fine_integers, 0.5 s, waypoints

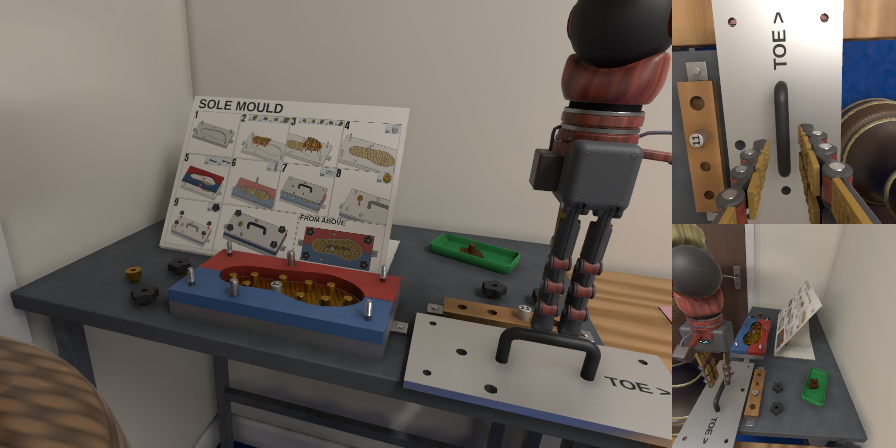R 441 -408 92, 0 0 -100, -100 7 0, 26. Camera 17 -252 320, 92 19 -35, 21 -98 3
44115,-40777,9247,21445,-22927,50,2631

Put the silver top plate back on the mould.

44119,-40740,6066,21444,-22929,50,2633
